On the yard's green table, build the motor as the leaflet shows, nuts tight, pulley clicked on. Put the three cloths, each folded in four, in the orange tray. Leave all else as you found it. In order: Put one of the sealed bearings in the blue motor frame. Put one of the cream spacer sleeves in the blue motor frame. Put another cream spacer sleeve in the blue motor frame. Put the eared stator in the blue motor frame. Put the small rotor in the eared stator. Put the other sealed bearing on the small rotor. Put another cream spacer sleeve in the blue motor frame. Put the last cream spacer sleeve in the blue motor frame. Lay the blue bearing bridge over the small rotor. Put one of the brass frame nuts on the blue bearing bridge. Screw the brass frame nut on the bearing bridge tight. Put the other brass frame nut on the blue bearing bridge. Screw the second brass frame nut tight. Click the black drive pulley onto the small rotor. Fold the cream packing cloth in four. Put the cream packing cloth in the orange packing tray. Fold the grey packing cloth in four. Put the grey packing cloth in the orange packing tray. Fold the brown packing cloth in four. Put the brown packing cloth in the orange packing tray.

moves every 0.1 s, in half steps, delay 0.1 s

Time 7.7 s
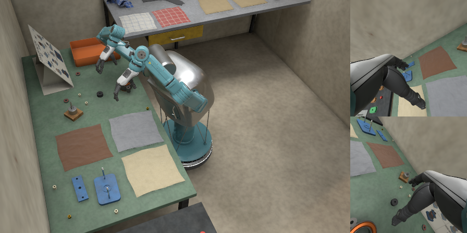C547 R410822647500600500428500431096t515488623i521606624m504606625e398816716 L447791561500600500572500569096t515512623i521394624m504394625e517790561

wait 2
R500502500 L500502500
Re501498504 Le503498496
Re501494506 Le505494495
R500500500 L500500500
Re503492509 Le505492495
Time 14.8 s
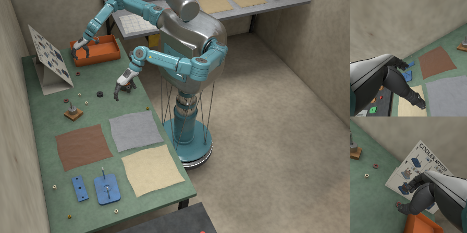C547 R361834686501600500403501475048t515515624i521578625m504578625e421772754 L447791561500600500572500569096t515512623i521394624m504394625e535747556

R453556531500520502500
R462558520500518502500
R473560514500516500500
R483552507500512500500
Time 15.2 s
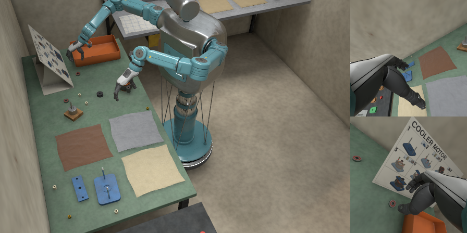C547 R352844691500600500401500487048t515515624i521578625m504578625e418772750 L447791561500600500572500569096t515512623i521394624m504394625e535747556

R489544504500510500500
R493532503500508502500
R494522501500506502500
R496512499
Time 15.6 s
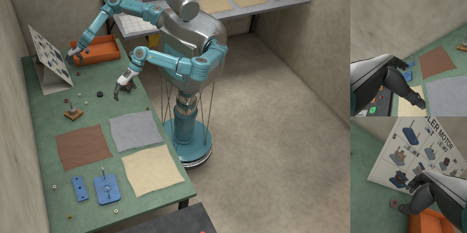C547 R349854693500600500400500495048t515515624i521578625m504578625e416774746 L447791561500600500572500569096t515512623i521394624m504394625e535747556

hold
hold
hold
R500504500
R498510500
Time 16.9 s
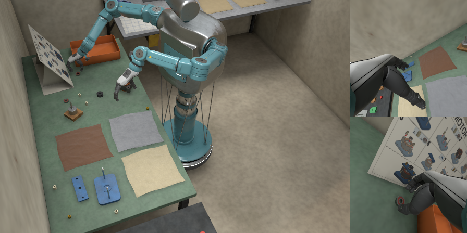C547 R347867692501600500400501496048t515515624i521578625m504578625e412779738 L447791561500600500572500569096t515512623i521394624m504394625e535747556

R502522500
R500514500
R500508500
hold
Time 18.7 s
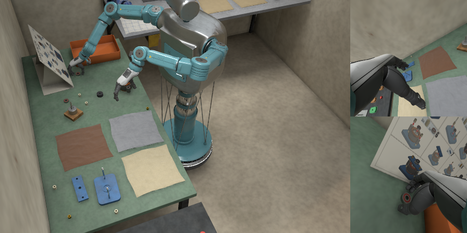C547 R348874693500600500400500496048t515515624i521578625m504578625e412781736 L447791561500600500572500569096t515512623i521394624m504394625e535747556

R500502500
R498504500
hold
R500500500
hold
Rt501501500
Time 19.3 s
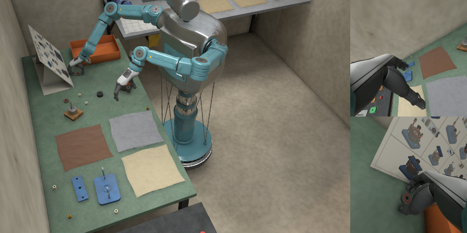C547 R348874693500600500400500496048t515515624i521578625m504578625e412781736 L447791561500600500572500569096t515512623i521394624m504394625e535747556

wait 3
Rt500505500i500496500m500496500
Ri500495500
Rm500496500
Rt500504500i500496500m500496500
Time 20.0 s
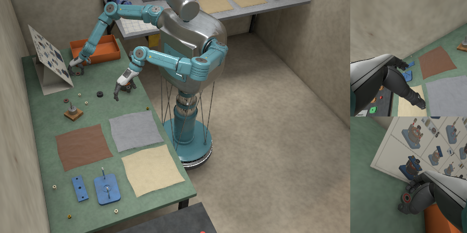C547 R348874693500600500400500496041t515519624i521574625m504575625e412781736 L447791561500600500572500569096t515512623i521394624m504394625e535747556

Ri500496500m500496500
Rt500504500i500496500m500496500
Rt500504500i500496500m500496500
Rt500504500i500496500m500496500
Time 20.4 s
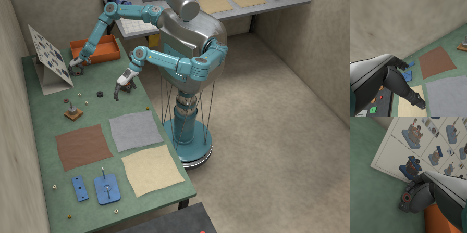C547 R348874693500600500400500496034t515521624i521570625m504571625e412781736 L447791561500600500572500569096t515512623i521394624m504394625e535747556

Rt500504500i500496500m500496500
Rt500504500i500496500m500496500
Rt500502500i500496500m500501500
Rt499500500i500496500
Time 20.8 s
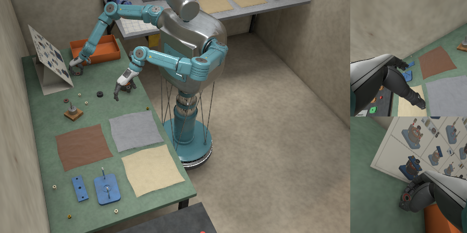C547 R348874693500600500400500496027t515524625i521565625m504567625e412781736 L447791561500600500572500569096t515512623i521394624m504394625e535747556

Rt500501500i501500500m500499500
Rt500507499i500497499m500497500
Rt501513497i499494498m500495499
Rt501516496i499492497m500495498
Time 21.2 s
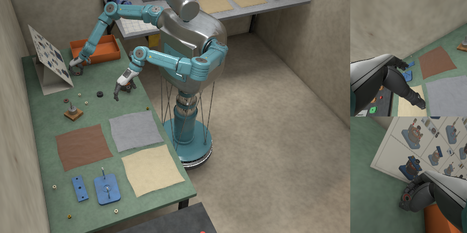C547 R348874693500600500400500496026t515524625i522563625m504567625e412781736 L447791561500600500572500569096t515512623i521394624m504394625e535747556

Rt501513497
Rt501514497m500494498
Ri500493498
hold
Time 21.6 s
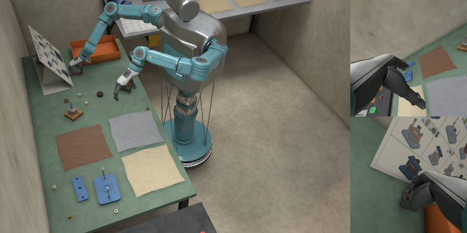C547 R348874693500600500400500496022t516527624i521562624m504567625e412781736 L447791561500600500572500569096t515512623i521394624m504394625e535747556

Rt500514496
Rm501493498
Rt500515496
R500496500i499492498 L502500498
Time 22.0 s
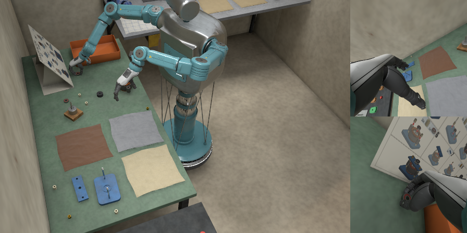C547 R348874693500600500400500496022t515527624i522562624m504567625e412781736 L447791561500600500572500569096t515512623i521394624m504394625e535747556

R500488500 L507500495500498500500
R500476500 L514500490
R500464500 L523502485500496500500
R500452500 L531502481500494500500
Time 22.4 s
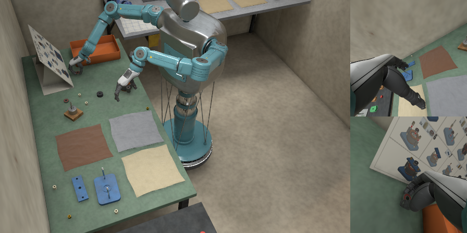C547 R348870693500600500400500496022t515527624i521562625m504567625e413779738 L449791560500600500572500570096t515512623i521394624m504394625e538747555

R500440500 L537502473500494500500
R503430496500496500500 L543504468500492500500
R508420485500488500500 L552504464500490500500
R517418470500482500500 L557504462500490500500
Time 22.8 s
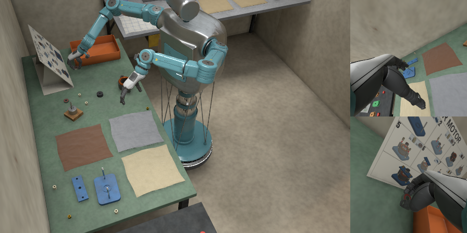C547 R348857692500600500400500494022t515527624i521562625m504567626e415775745 L458792554500600500568500574096t515512623i521394624m504394625e547749552

R528428454500480500500 L559504463500490500500e559502487
R534444439500478500500 L559506463500490498500e554502490
R540460427500478498500 L559506463500490498500e558506491
R543470422500478498500 L560508465500490498500
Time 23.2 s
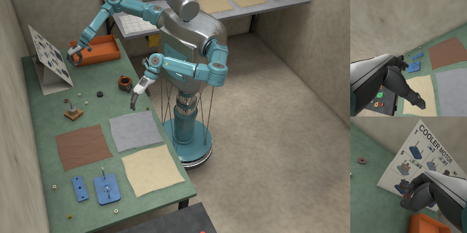C547 R353844683499600500402499481022t515527624i521562625m504567626e416773746 L469792547500600500563500578096t515512623i521394624m504394625e556749550

R545474420500478500500 L562508467500490500500
R545474422500478500500e485486469 L562508469500490500500
R545474422500478500500e483484465 L562508469500490500500
R545474422500478500500e484486461 L563510472500490500500
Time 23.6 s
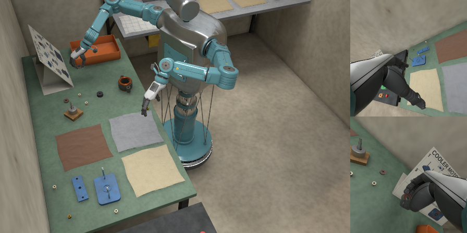C547 R363838667500600500406500465022t515527624i521562625m504567626e413771741 L482794540500600500557500582096t515512623i521394624m504394625e569752549

R545476422500478498500e484488459 L565512474500490498500
R547476422498478498500e485490457 L565510476500490498500
R549480423500478500500e485490453 L564514478500490500500
R551482423500478500500e487488453 L564514480500490500500
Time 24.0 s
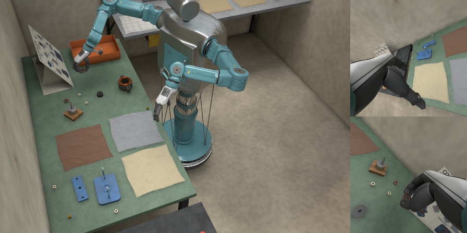C547 R373832650500600500413500450022t515527624i521562625m504567626e410768732 L496796534500600500550500586096t515512623i521394624m504394625e581756550

R555486424498478500500t502514496m500492497e488492447 L565514484500490500500
R558492428498478500500e490494448 L567516486500490500500
R562496431500478500500e492494448 L567516486500490500500
R564498431500478500500e493496442 L567516488500490498500
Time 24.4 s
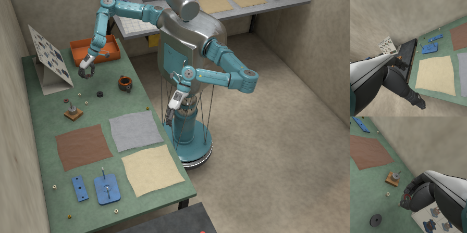C547 R384830634500600500423500437022t515527624i521562625m504567625e407766721 L510800531499600500544500590096t515512623i521394624m504394625e594761553

R564500431500478500500e495498441 L568518493500490498500
R561500435500480500500e497498443 L566518494500490498500
R556498442498482500500e500496447 L558516495500490500500
R548502451498484500500 L549516498500492500500
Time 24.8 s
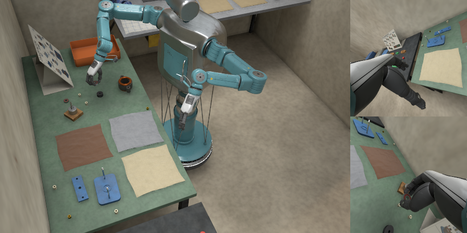C547 R398829619499600500433500425022t516527624i521561625m504567625e406765709 L524803529500600500537500593096t515512623i521394624m504394625e606766558

R539498458498486500500 L541510498500494500500
R532502467500488500500 L533510497
R522500475500492500500 L525506498500496500500
R515500484500496500500 L516506499
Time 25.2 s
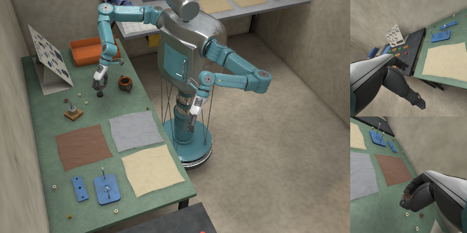C547 R407829610500600500442499419022t516527624i521561625m504567625e407765701 L533806528500600500533500594096t515512623i521394624m504394625e613770563

R507500493500498500500
hold
hold
hold
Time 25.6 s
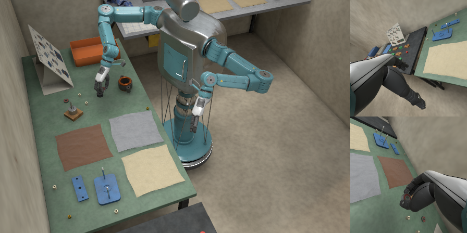C547 R409829608499600500444500417022t516527624i521561625m504567625e407765699 L535807528500600500532500595096t515512623i521394624m504394625e615771565

B502503500
B507508500
B513515500
B519523500
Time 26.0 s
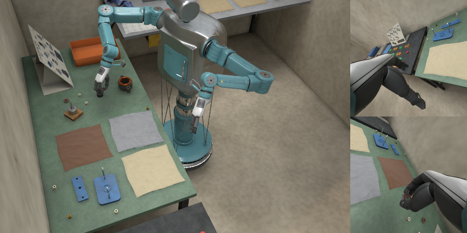C547 R409829604500600500444499417022t516527624i521561625m504567625e407765694 L535806524500600500532501595096t515512623i521394624m504394625e615771560

Rt500514496i500493498m501492497 B525530501
B529535501
B533539500
B537543500
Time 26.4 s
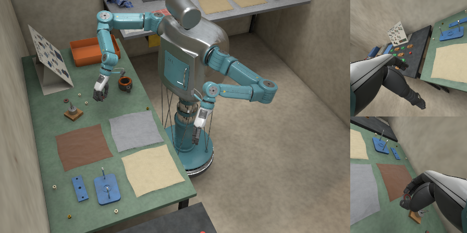C547 R410829587500600500444499417022t515527624i522561625m504567625e408765680 L537807507500600500531500595096t515512623i521394624m504394625e616771547

B539547501
B541550501
B543551501
B544552501
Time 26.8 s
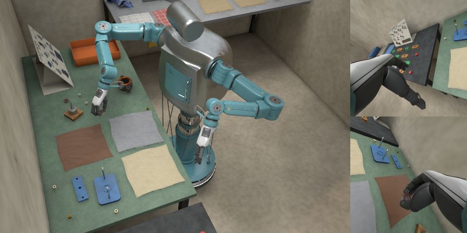C547 R413829559499600500444500417022t515527624i522561625m504567625e410765653 L539807479500600500531500595096t515512623i521394624m504394625e618771520

R498500500 B543551501
B542550500
B540548500
B537545501
